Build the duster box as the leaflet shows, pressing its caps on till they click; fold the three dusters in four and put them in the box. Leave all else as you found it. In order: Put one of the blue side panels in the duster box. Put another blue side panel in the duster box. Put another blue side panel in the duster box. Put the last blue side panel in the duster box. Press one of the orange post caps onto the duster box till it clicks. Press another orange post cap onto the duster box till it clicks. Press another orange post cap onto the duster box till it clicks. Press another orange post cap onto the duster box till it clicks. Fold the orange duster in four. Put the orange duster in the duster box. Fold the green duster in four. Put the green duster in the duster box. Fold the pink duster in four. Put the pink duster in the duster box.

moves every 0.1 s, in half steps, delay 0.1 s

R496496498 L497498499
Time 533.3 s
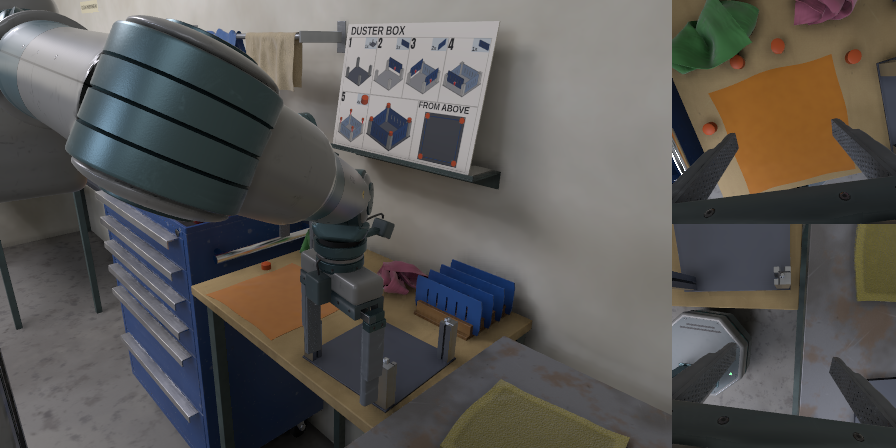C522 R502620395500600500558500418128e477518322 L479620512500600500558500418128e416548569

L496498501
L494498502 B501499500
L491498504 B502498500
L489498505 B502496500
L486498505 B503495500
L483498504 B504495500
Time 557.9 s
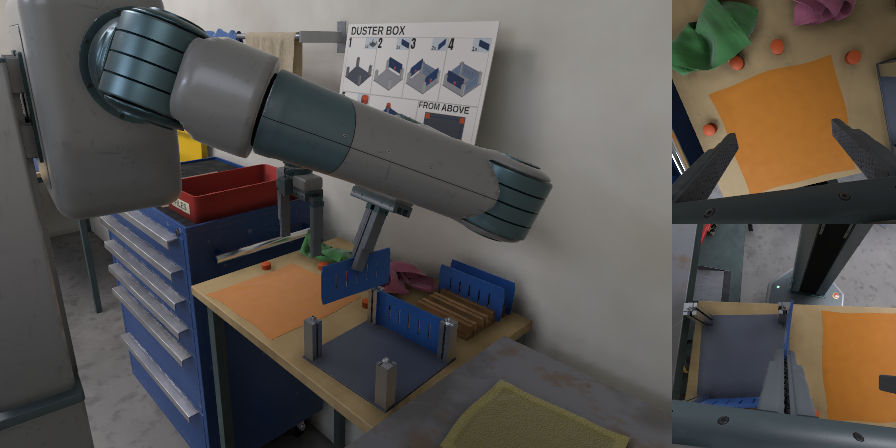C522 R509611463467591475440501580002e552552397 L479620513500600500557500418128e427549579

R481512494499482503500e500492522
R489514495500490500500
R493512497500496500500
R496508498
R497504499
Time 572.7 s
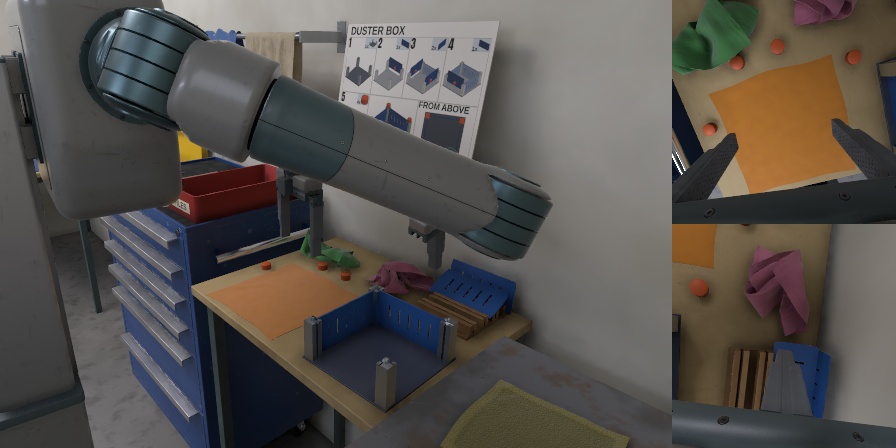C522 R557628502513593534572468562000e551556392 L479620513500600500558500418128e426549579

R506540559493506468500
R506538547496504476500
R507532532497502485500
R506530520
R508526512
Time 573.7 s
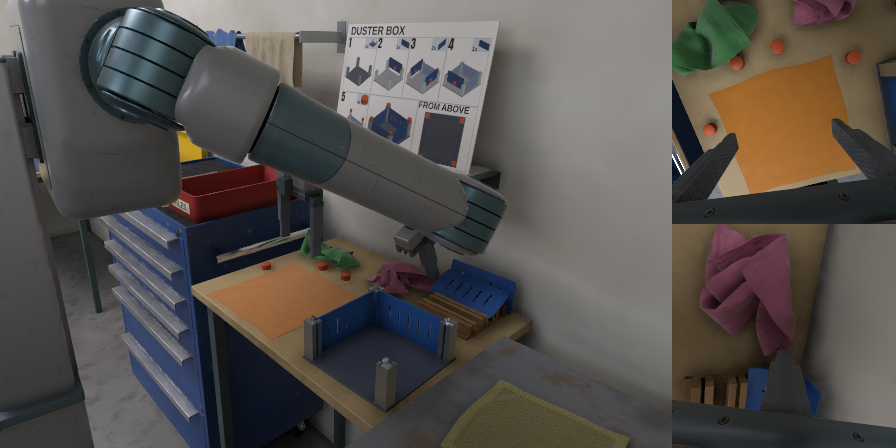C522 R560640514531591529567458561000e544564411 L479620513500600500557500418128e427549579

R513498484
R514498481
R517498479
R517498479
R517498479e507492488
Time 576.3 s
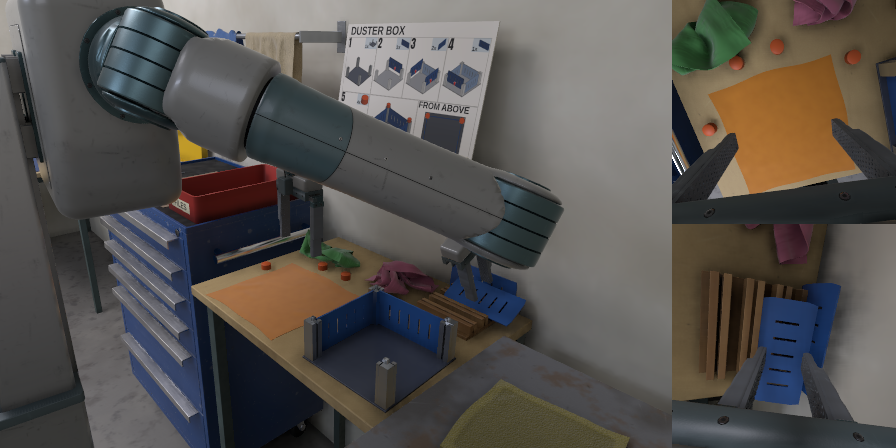C522 R581634485531590529567457561048e551555385 L479620512500600500557500418128e427549579

R551502433e503482454
R543502446500502500514
R533504463
R521506478500500500516
R510508490
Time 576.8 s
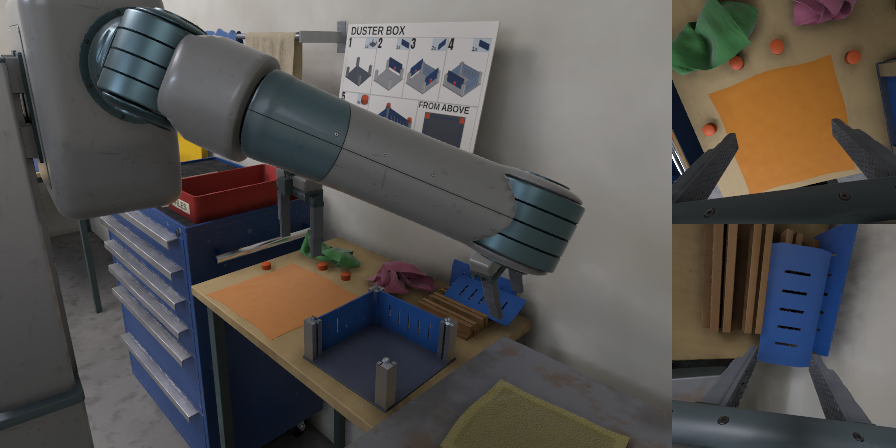C522 R591635473531591529567458561083e551552374 L479620512500600500558500418128e427549579

R506510498499500498509
R502510503
R502512506
R503514508
R505518507
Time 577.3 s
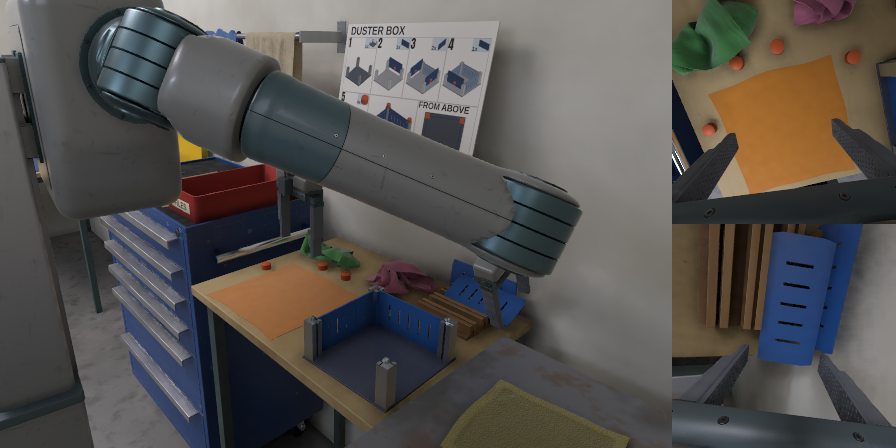C522 R593638473532591528567458561095e551553374 L479620512500600500557500418128e427549579

R503518505
R503516505
R502512503
R501506504
R499502503
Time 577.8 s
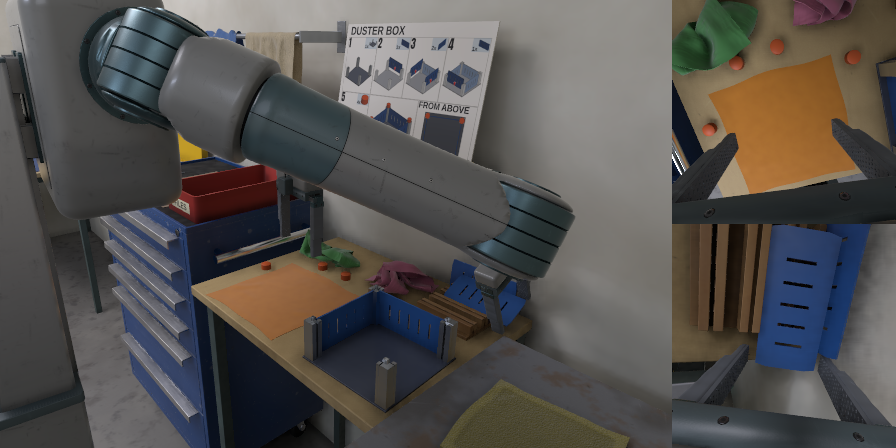C522 R594642474532591528567458561095e550555377 L479620512500600500557500418128e427549579

hold
hold
R499498498502500499497
hold
hold
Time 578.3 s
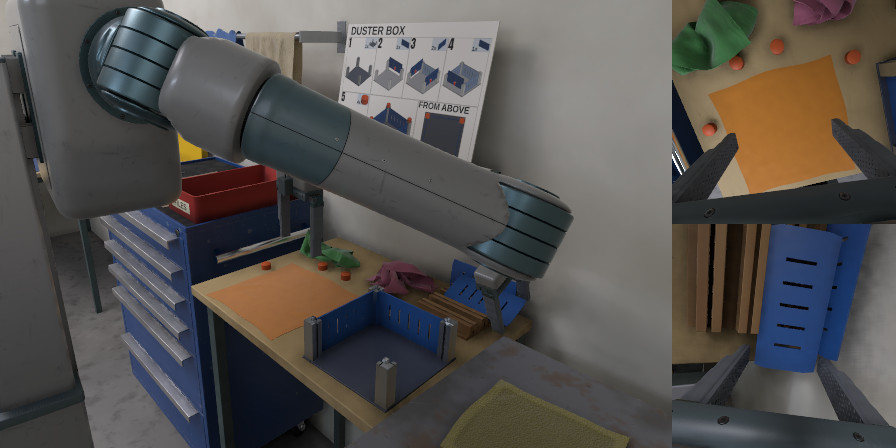C522 R594642475532590529567457561092e550555377 L479620512500600500557500418128e427549579

R497496499500500500500
R497498499500500500492
hold
R497498499500500500489
hold
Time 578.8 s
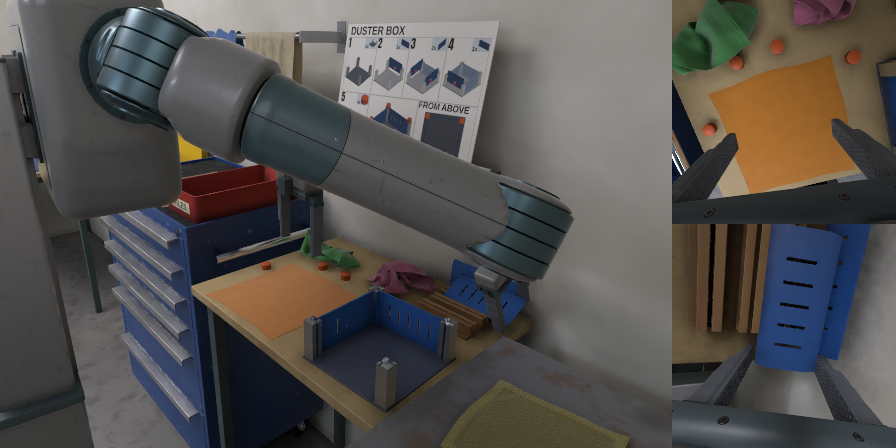C522 R595642475532590529567457560078e550555377 L479620512500600500558500418128e427549579

R494500499498500501491
R494500499498500501490
R494500499500500500490
hold
hold
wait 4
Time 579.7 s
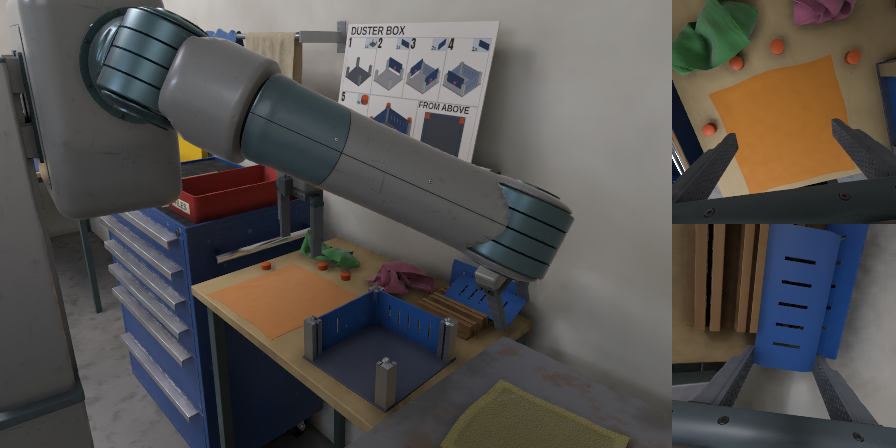C522 R595642475532590529567456560078e550555377 L479620512500600500558500418128e427549579

hold
R494498499
R494496499
R494490499
R493486497
R493476497
R491470494
R487460492
R486454490
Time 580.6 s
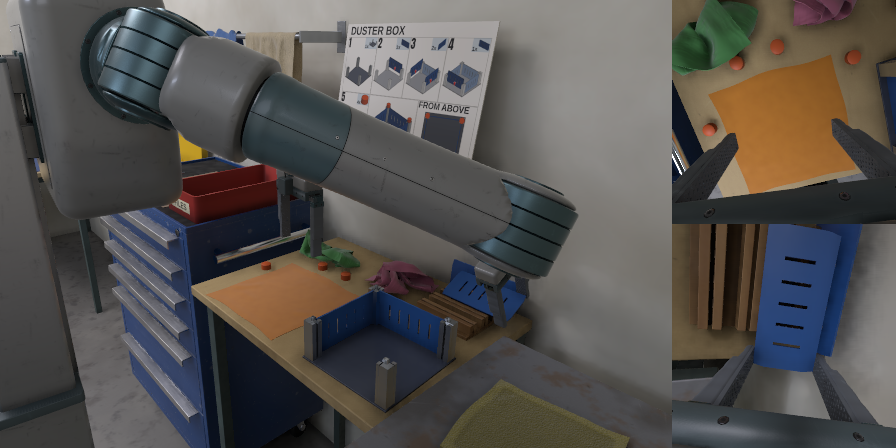C522 R594639474532590529567457561078e550554376 L479620512500600500558500418128e427549579

R485448489
R484442487
R481438486
R480438485 L499498498500500500497
R475442485501494502500 L500494493499500498500
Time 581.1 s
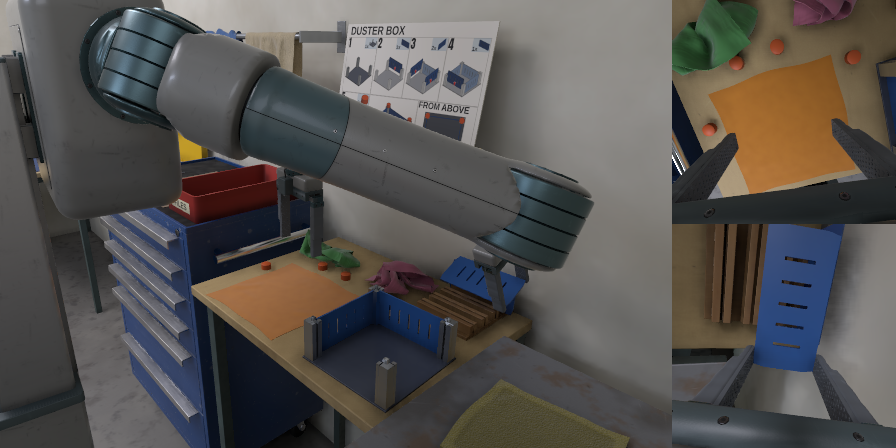C522 R591628472532590529567457561078e551549371 L479620512500600500557500418128e427549579

R469448487503488501500 L505490487495498496492
R462456487504480499500e501474466 L514484474492498491500
R454466490506472498500e497476461 L518480463488496489490
R448474492509464499500 L523474453485496489500
R444476492509460499500 L526470446484496487491
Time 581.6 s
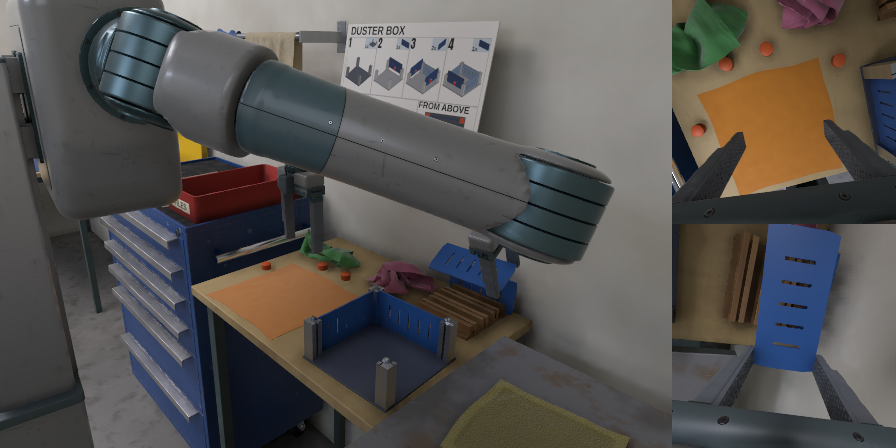C522 R584619469529589535559455567078e552544364 L482618508504600495559493419107e427550578

R442480493509458499500 L528468445483496485500
R439480493511458498500 L529468444483496485490
R438480494511456498500 L530466445483496485500
R438480494511456498500 L529466444480496485491
R439480493509456499500 L529466444480496485500
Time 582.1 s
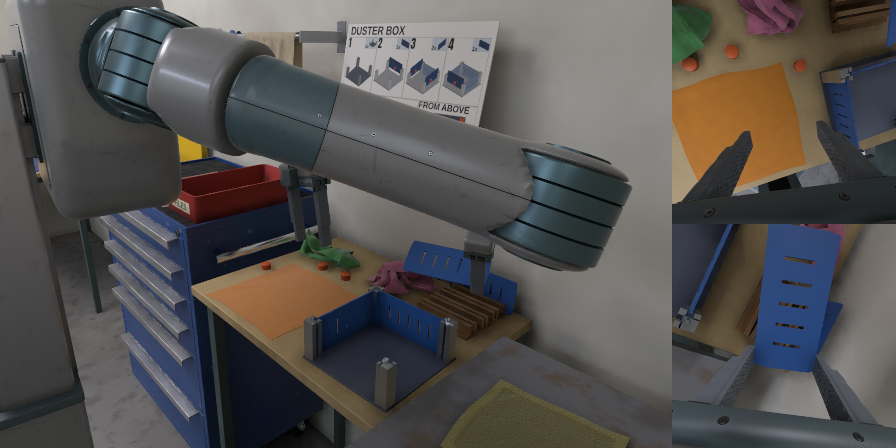C522 R572615468518586548535449579078e549541353 L489611496514598483560478423079e429551576

R438480491509456499500 L529468444481496484491
R438480491511458498500 L529466444483496485500
R438480491512458499500 L529466444483496485490
R438480491512456499500 L528466445483494485500
R438480491509456499500 L529466446481494484491
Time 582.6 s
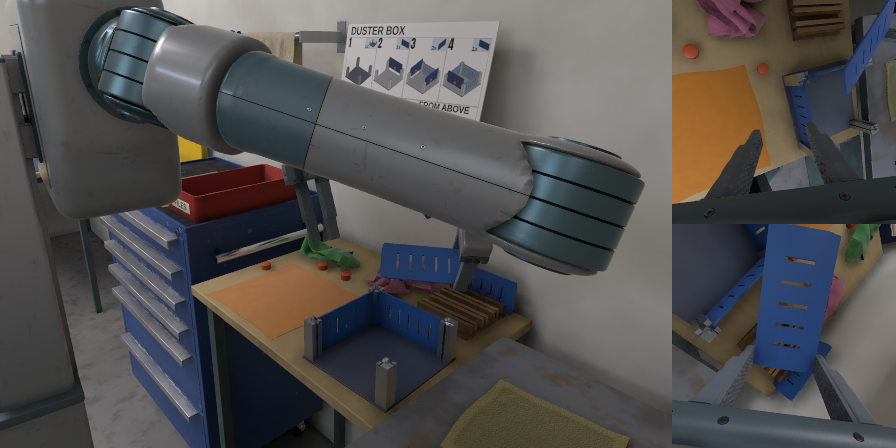C522 R560611466502582557509443582078e547538346 L495604484525592471559462429060e432554574

R437480490509456499500 L528466445480496485500
R436480491509456499500 L529464446480496485491
R438480491511456498500 L529466446483496485500
R440482490510456500500 L529470446483496485494
R443484491510456500500 L529474446483496485500
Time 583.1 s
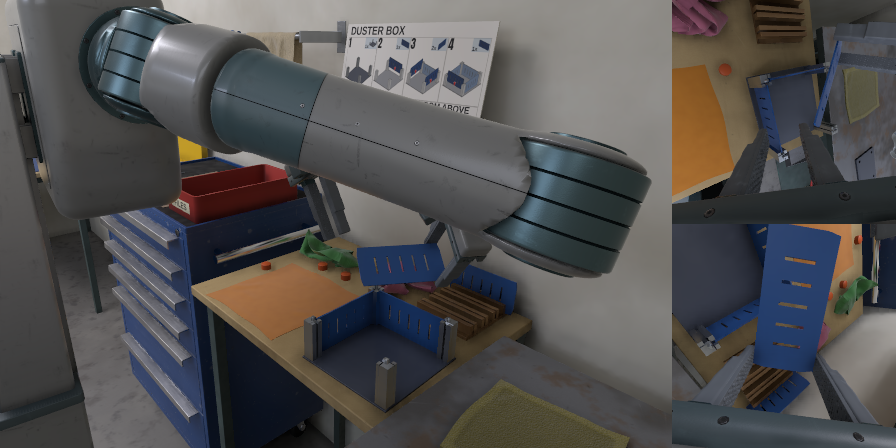C522 R548608464485578560482438576078e545536341 L502598473535585461556447436036e434559570

R447488493509456503500 L528480449485496486496
R451492495508456504500e507504514 L527486450487496487500
R453494498508456504500e509510520 L527490450487494487496
R454494497508458504500e510512525 L526494453488494489500
R459494497508460504500 L526494456488496489500
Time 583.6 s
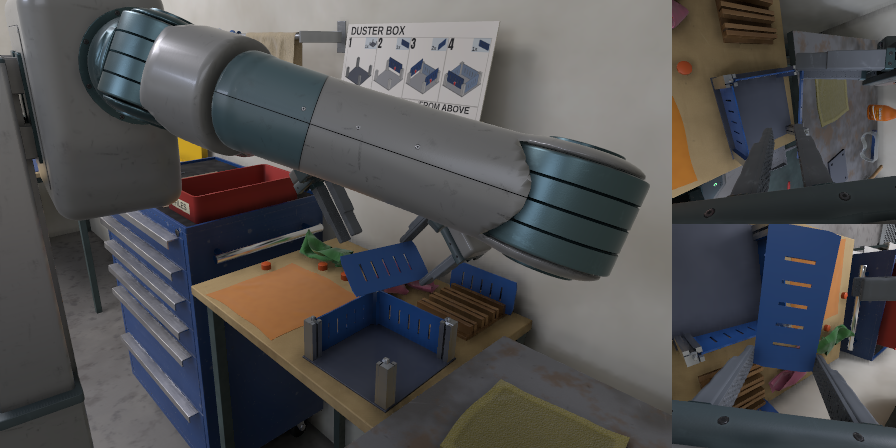C522 R538606462464574557461433563078e545537342 L509595462544577453553436444028e437565565

R463496496505466504500 L521496464490496490500
R472496498505472504500 L516496470492498491500
R480496499502482503500 L508496480
R488496501501490502500 L505496489498498497497
R493498500 L499498496499500498497
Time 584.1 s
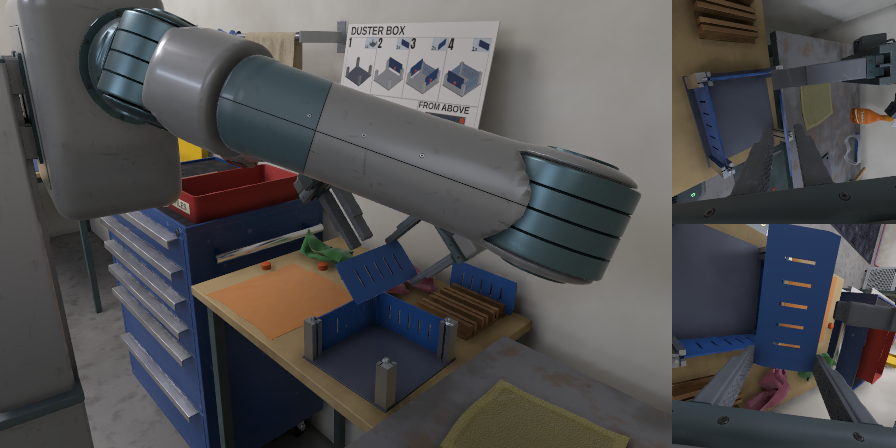C522 R532606462451571551451429551078e547540346 L513594456549571450550430449028e439571560

hold
hold
L497498499
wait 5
L496498501
L493496500
hold
hold
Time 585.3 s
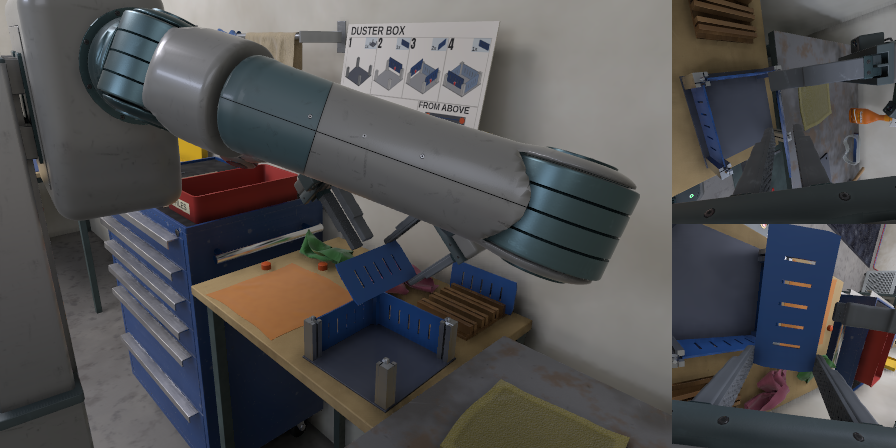C522 R532606462450571550450429550078e547540346 L513594455550571450550429450025e439571559

hold
L499500498
L501504497
L506510491
L509516489500500500497
L513522484
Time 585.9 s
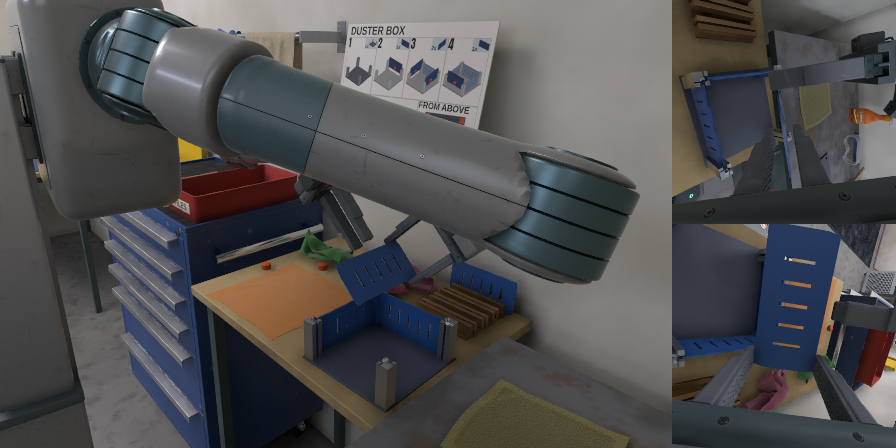C522 R532606462450571550450429550078e547540346 L513595455550571450550429450025e439571559

L515524483
L515524483
L514522485
L509516489
L504510492
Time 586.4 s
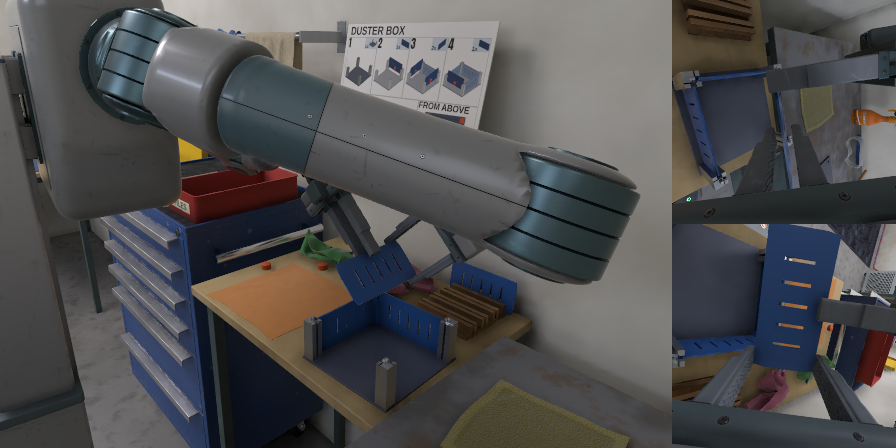C522 R532606462450571550450429550078e547540346 L517600451549571450550430450022e441574555

L502504496
L499500498
hold
L497498499500500500496
hold
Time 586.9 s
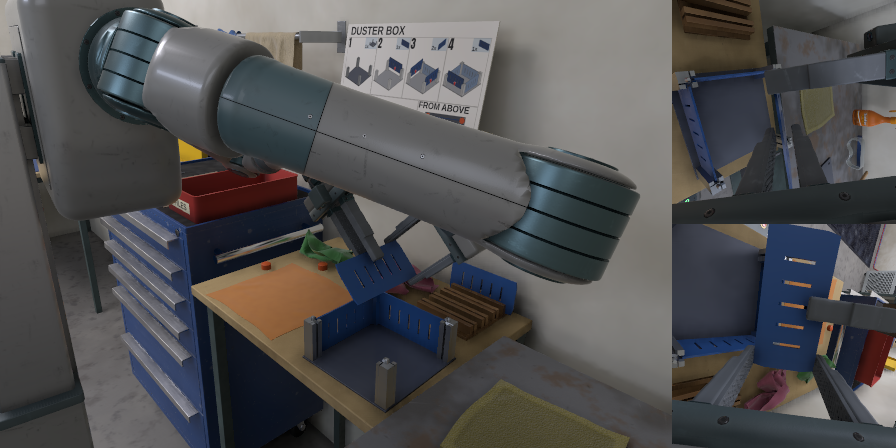C522 R532606462450571550450429550078e547540347 L518601450549571450550429450022e441575553

L497498499500500500491
hold
L496498501499500498496
hold
hold
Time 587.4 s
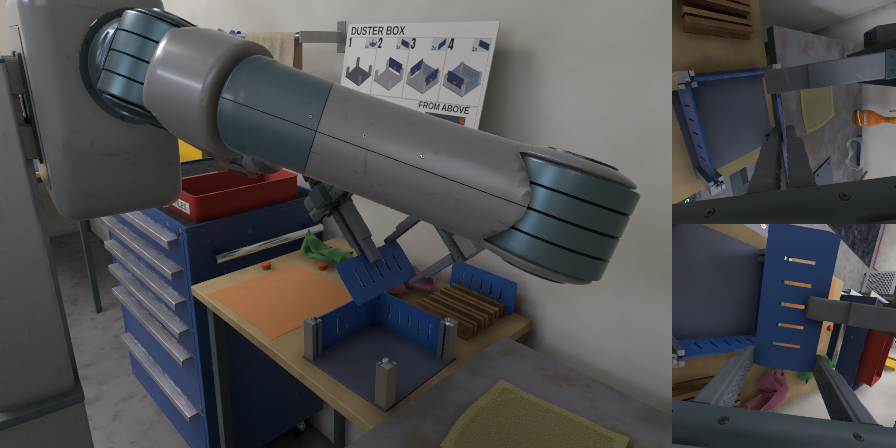C522 R532606462450571550450429550078e547540347 L518601450549571450550429450008e441575553

hold
L498498501500500500492
hold
hold
hold
L497498499502500499500
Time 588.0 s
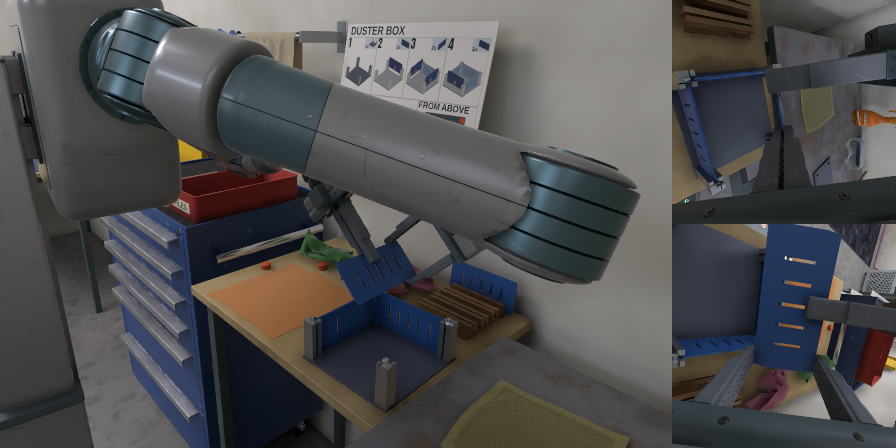C522 R532606462451571550450429551078e547540346 L518601450549571449550429450002e441575553

hold
hold
R496498501
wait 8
R499494498500500500516
R501488494
R508482490500500500520
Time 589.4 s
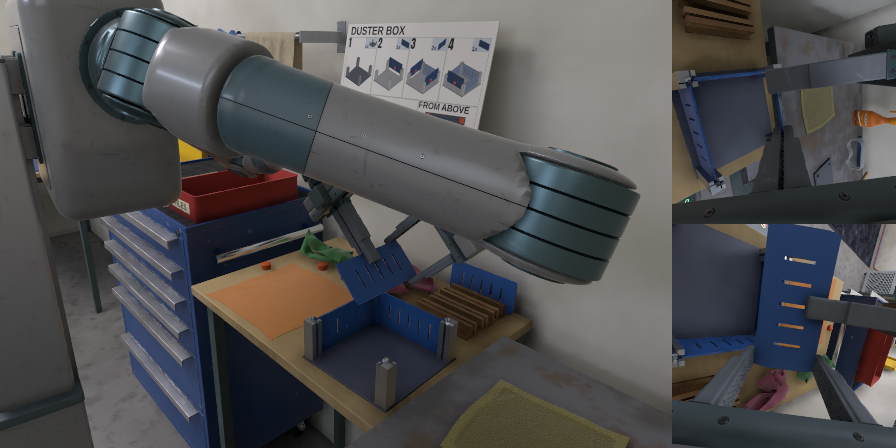C522 R532606462450571550450429550078e547540346 L518601450550571450550430450002e442575553

R513476484
R522474480498504501497 L497498499501500502500
R529474478496510501500 L501500497502500503500
R537480480494518502496 L504502492506500505500
R544490479491526504500 L508504490508500509500
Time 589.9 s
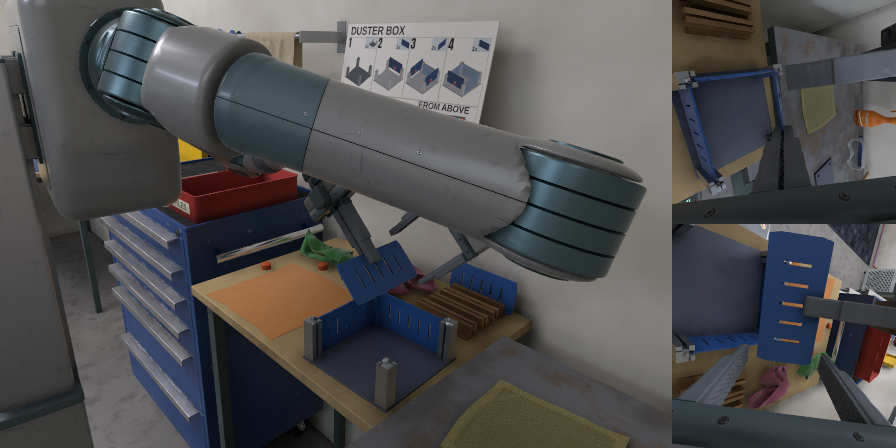C522 R536601458451571551452429552095e546538343 L518602450549572450550430449002e442575553

R551498479488532503495 L511506488510500510500
R554504480486536505500 L511506485512500511500
R555506482486538505495e495480482 L513506484513500513500
R557506480486540505500 L513506484513500513500
R557506480486542505495 L513504484513500513500
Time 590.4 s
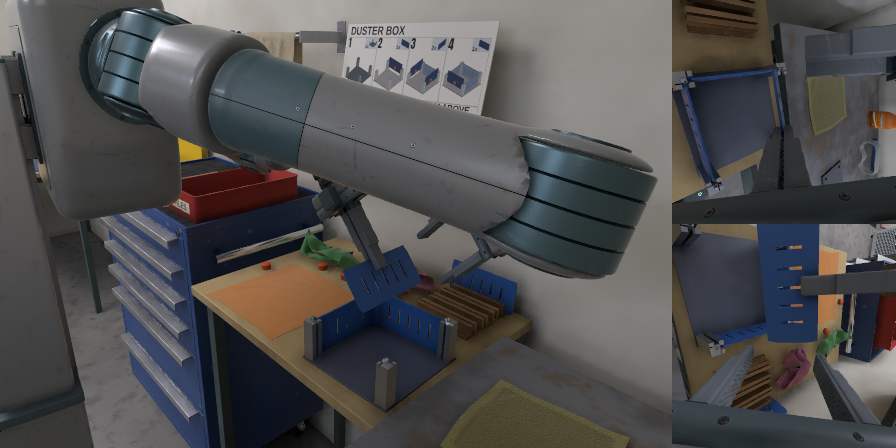C522 R546601454461574555467433567081e544535339 L521603447543579456555438444002e451571548

R557506480486542505500 L513506484513500513500
R556506479486542505494 L513506484513500513500
R556508479485540506500 L513506484513498513500
R555508482485540506495 L514506481515500514500
R552510484486540507500 L515506480515500514500
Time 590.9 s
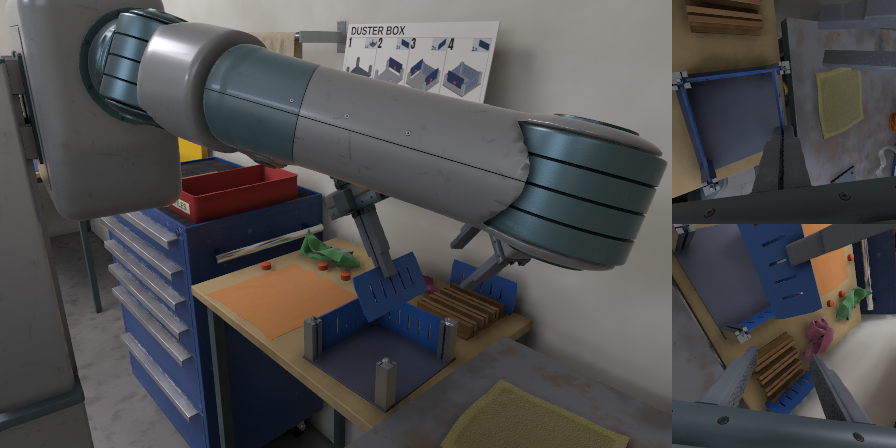C522 R559603450475578557492440579070e543531335 L525605443535586464561450439002e461566540

R550512485487540509493 L515506480516500516500
R546514486486540512500 L517506479519500516500
R544514487486538512493 L517506479519500516500
R544514487486538512500 L519506478519500516500
R544514487487538513494 L517508479519500516500
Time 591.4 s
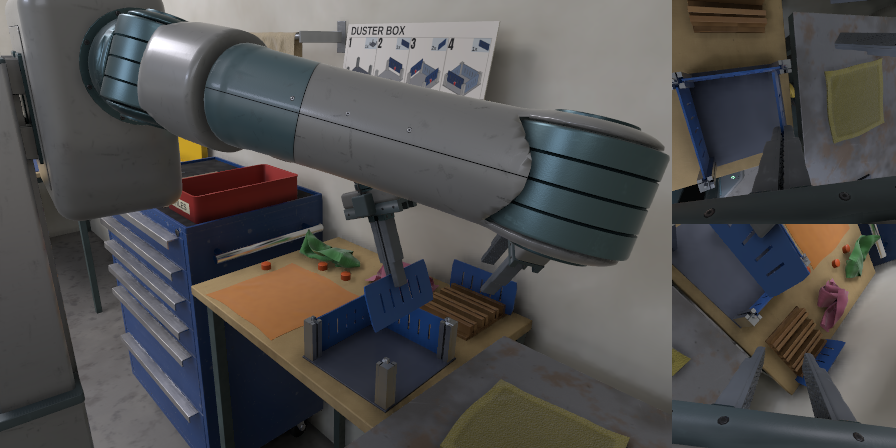C522 R570606446484582554520449583051e543531336 L529607439524594475566465433002e471559529

R543514488487540513500 L517506479520500518500
R543516488487540513493e512498521 L519506478520500518500
R543516488487540513500e513496523 L519506478518500519500
R543514488487538513495 L520506479519500516500
R541514489486536512500 L518506480517500515500
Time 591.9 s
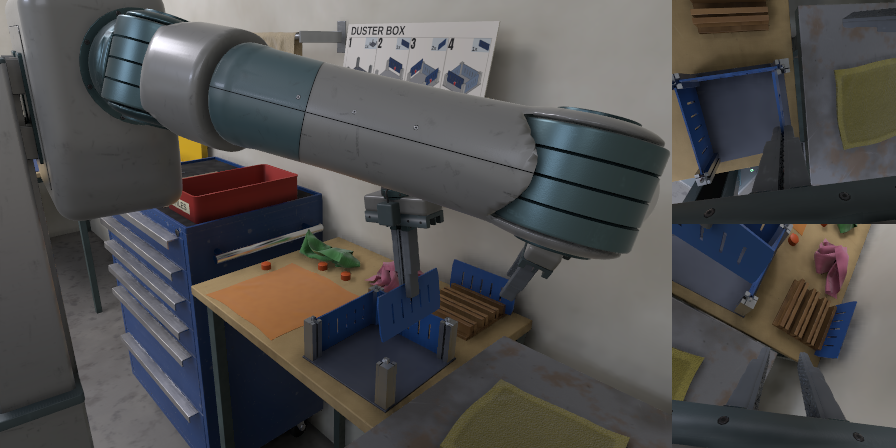C522 R580610444491586550548460578038e545530338 L533609434511599489569484430002e480552513

R536512490488532511497 L514508481515500514500e526464424
R528510491491528508500 L508510487512498511500e525450441
R519506492495520506500 L505508494508498509500e520448462
R509502496497512502500 L502504499505498504500e513464479
hold
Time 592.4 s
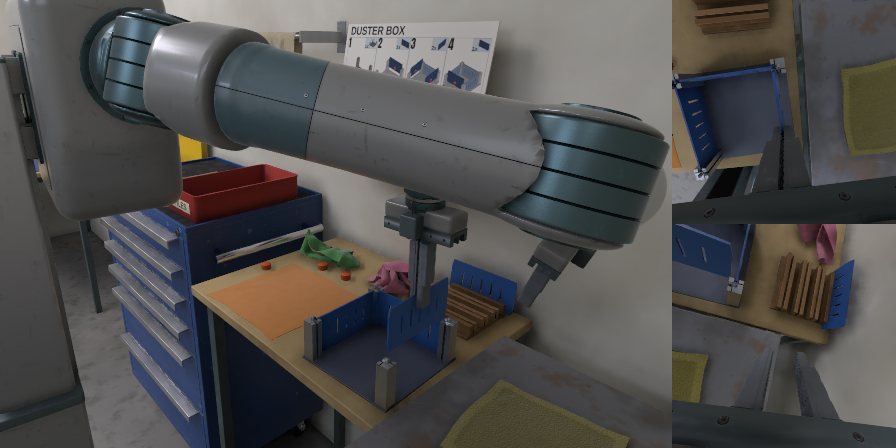C522 R588613441494589545567470568030e547530342 L537612431501600499571499429002e485543500

hold
hold
hold
hold
R497496502 L497498502 B500499500
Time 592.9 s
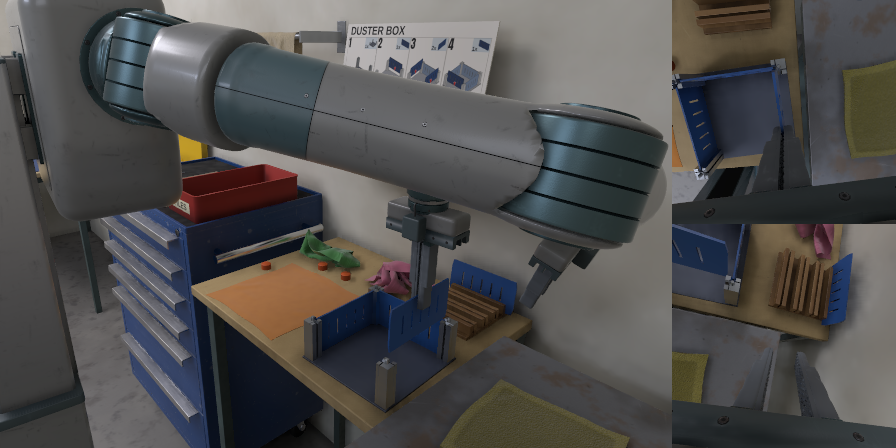C522 R588613441495589545569471566030e547530342 L537612431500600500571500430002e486541499

R492496506 L492498506 B500497500
R486496512 L488498511 B501494500
R482498517 L484498516 B501490500
R480500521 L480498521 B502488500
R478500520 L477498523 B502487500
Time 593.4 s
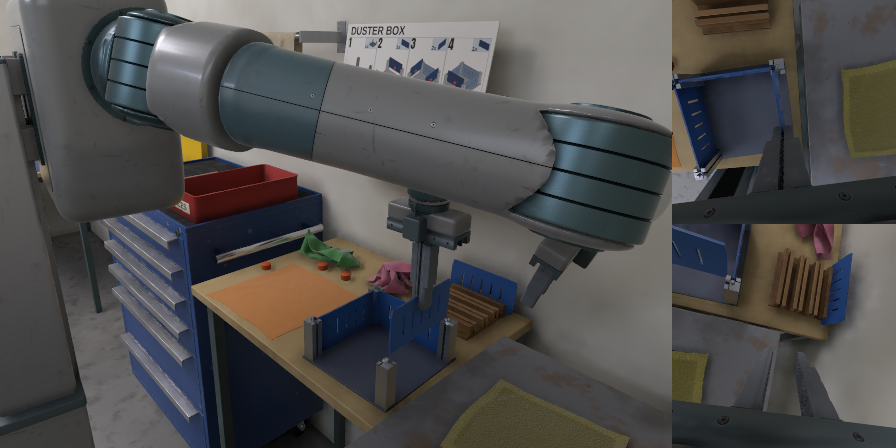C522 R589613441495589545569470566030e548530340 L537612430500600500571500429002e487541499

R475498524 L475496524 B502487500
R475496524 L474496525 B501488500
R476494521 L476496521 B501490500
R480496516 L480496516 B501493500
R486496512 L486498512 B501496500
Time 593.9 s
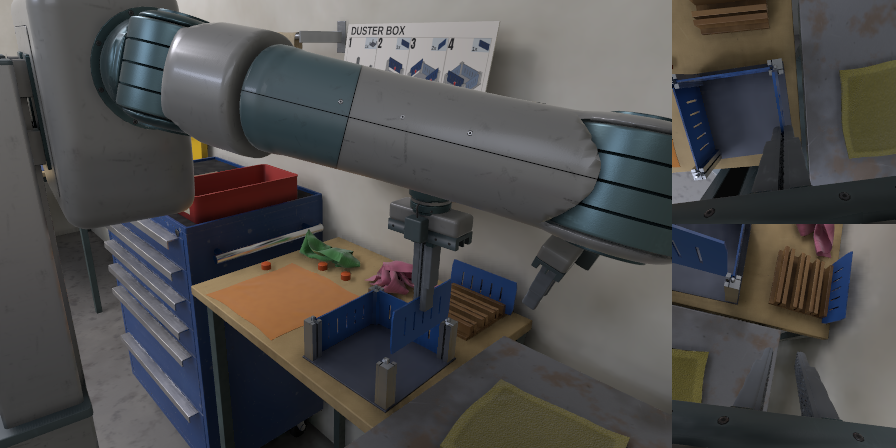C522 R589613440495589545569470566030e554531337 L538612430500600500571500430002e491542501

hold
hold
hold
L497496499
hold
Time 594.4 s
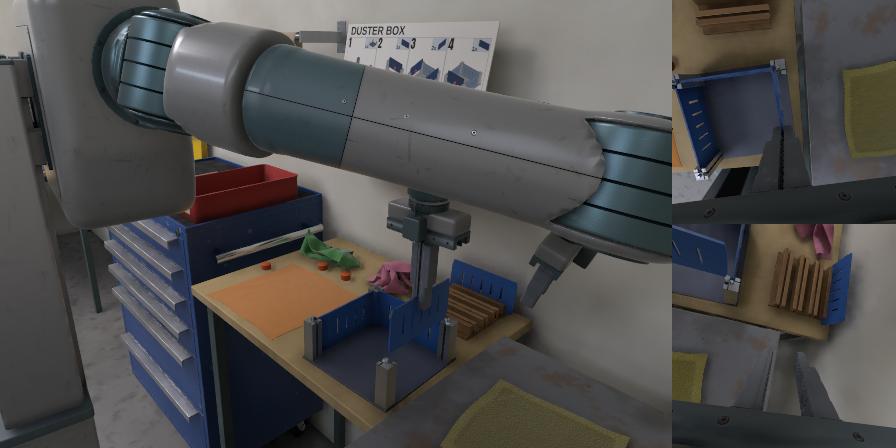C522 R589613441495589545569471566030e555531337 L537612431500600500571500430002e491542502

hold
hold
hold
L496500501
L497502499
L497506499
